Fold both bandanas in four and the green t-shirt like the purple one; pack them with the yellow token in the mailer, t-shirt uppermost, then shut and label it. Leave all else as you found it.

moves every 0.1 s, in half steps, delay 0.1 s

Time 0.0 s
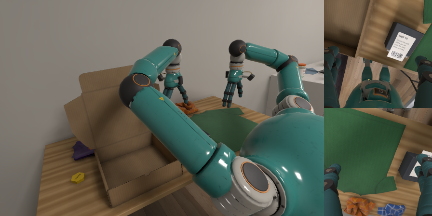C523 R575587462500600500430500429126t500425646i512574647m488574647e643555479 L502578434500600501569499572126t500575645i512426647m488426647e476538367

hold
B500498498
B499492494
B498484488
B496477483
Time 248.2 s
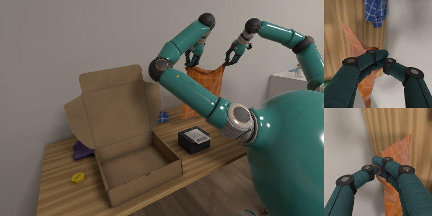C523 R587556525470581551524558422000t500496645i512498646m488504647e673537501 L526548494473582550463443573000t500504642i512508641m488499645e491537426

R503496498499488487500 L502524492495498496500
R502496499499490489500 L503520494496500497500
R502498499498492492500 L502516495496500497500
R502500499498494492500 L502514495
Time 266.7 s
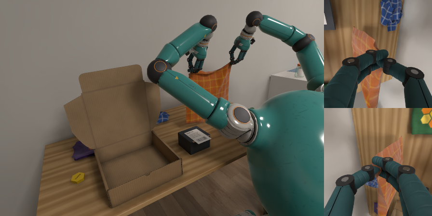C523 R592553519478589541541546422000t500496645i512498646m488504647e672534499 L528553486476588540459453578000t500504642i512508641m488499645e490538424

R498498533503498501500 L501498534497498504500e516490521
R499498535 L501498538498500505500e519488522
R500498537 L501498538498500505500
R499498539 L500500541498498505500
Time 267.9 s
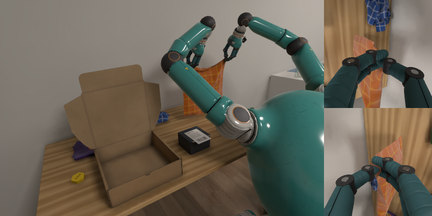C523 R591553545478588541542547422000t500497645i512498646m488504647e666538502 L528552511465587533462454580000t500504642i512508641m488499645e504535443

R495502549500500500500 L498504549498500505500
R497504548 L497506548498498505500
R498506547 L498506547497498504500
R498506542500500500500 L498506542497500504500
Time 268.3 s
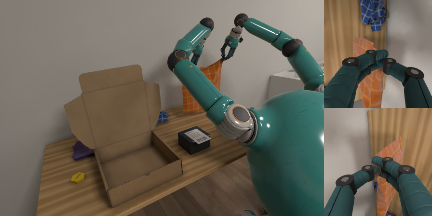C523 R591554555478589541542546422000t500497645i512498646m488504647e661540503 L527553522462587531462454581000t500504641i512508641m488499645e511535450

R495506537 L500506537497500506500
R498506529499500498500 L500506530
R501506522 L501508522498498505500
R501506513 L501508513497498504500
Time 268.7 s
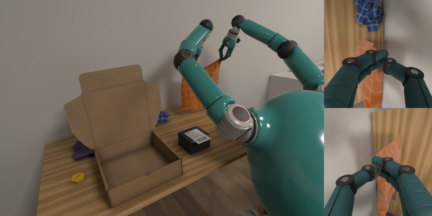C523 R590555563478589540542546422000t500497645i512498646m488504647e656541504 L527555530459586529463455582000t500504641i512508641m488499645e517536455

R499508507499500498500 L502508508
R500510504497500499500 L500510504497500499500
R500514504496500497500e497498499 L499514503496500497500
R502516503496500497500 L501516502496500497500
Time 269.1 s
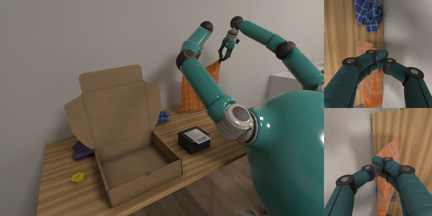C523 R591557565479590539543544421000t500497645i512498646m488504647e654542504 L527557532457586527463456582000t500504641i512508641m488499645e520537457

R501514502496500497500 L503516501496500497500
R501516502 L501516502495500498500
R500516500496500497500 L501516502495500498500
R503518496494500497500 L503518496495498498500
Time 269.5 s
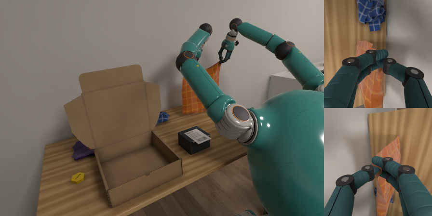C523 R591560566481591537543542420000t500497645i512498646m488504647e654542505 L527560532459588524462460583000t500504641i512508641m488499645e519538458

R504520491492500498500 L506518490494498497500
R507520484494500497500 L507520484493500495500
R512520480493500495500 L510520481493500495500
R512522477493500495500 L511522478494498497500
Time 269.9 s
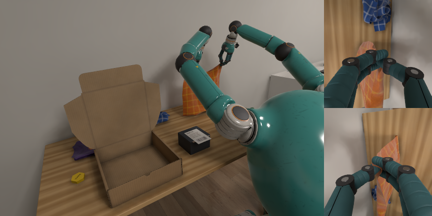C523 R592564564483593533544537418000t500497645i512498646m488504647e655544506 L529564531461590519461464585000t500504641i512508641m488499645e518540459

R514522476491500496500 L511522475494498497500
R512524477491500496500 L512522477493498495500
R512524480494500497500 L512524477493500495500e490500494
R512524480494500497500 L512526480494500497500e492494490
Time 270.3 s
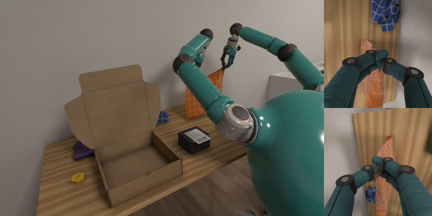C523 R595569559486595527545531416000t500497645i512498646m488504647e660546507 L531569526463592515459470586000t500504641i512508641m488499645e515541458

R512524480494500497500 L510524481494498497500e493492488
R512526480493500495500 L509524479493498495500e492498493
R510528481491500496500 L512526480493500495500e489506497
R510530481492500498500 L510528481494500497500e489508497
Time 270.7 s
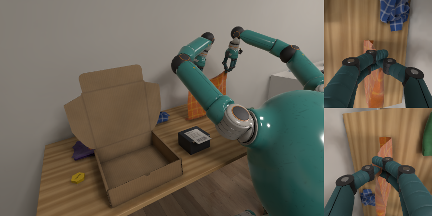C523 R597575554488597523546526415000t500497645i512498646m488504647e664548508 L534574521465593510457475587000t500504641i512508641m488499645e514540456

R513528482494500497500 L510528481494498497500
R512528480494498497500 L511528478494498497500
R510528481494500497500 L511528478494500497500
R510528481494500497500e514502501 L510528481493500495500
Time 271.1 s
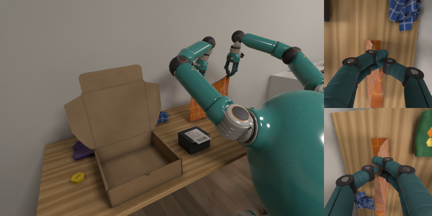C523 R600581550490598518546521414000t500497645i512498646m488504647e668551509 L536581516468594505456480588000t500504641i512508641m488499645e511542456

R510526481493500495500 L510528481493498495500
R511526483493500495500 L510526481494498497500
R511528483494500497500 L510526481494500497500
R510526481494500497500 L509524483494500497500
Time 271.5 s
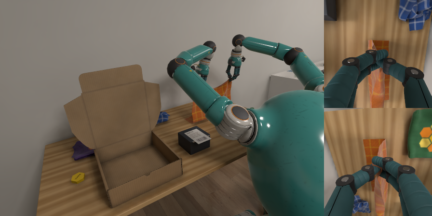C523 R602587546493599513547515413000t500497645i512498646m488504647e671552510 L538587512470595501455485588000t500504641i512508641m488499645e509544456

R510524481494500497500 L511524483494500497500
R511522483495500498500 L509524483
R509522483495500498500 L509522483496500497500
R507520484495500496500 L507520484494498497500
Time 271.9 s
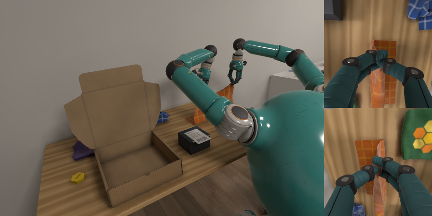C523 R604592542495599509547511412000t500497645i512498646m488504647e674554510 L540592508472596497455490589000t500504641i512508641m488499645e507546456

R507518487495500496500 L506518485
R508518489495500498500 L505518488496500497500
R508516489 L507514487496500497500
R506514490497500499500 L506512490496500497500
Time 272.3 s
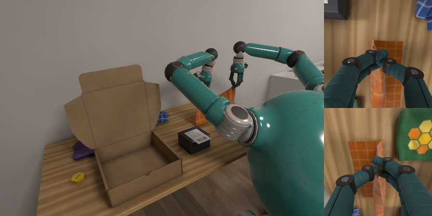C523 R606596539497600506547507412000t500497645i512498646m488504647e675556511 L542596505474596494454493588000t500504641i512508641m488499645e506547456

R504510491496500497500 L504512491
R503510494 L503510494497500499500
R502510495 L503508494
R503508496499500498500 L504508495497500499500
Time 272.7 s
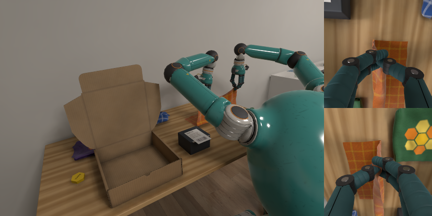C523 R607599537498600504547505412000t500497645i512498646m488504647e677557511 L543598503475596492454496589000t500504641i512508641m488499645e505548456

R503504496 L503506496
hold
R502502499 L501502497
hold
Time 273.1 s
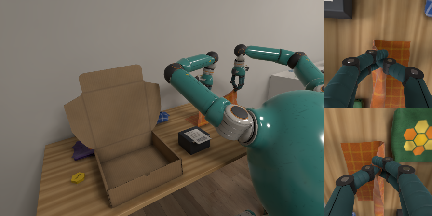C523 R607600536498600504547504412000t500497645i512498646m488504647e677558511 L544600502475596491454497589000t500504641i512508641m488499645e505549456

L500500500
hold
hold
hold
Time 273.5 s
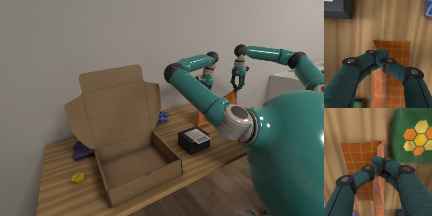C523 R607600536498600504547504412000t500497645i512498646m488504647e677558511 L544600502475596491454497589000t500504641i512508641m488499645e505549456

hold
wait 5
R499502503 L499502503
R497504506497500499500 L497504506499500498500
R492508514 L492508514
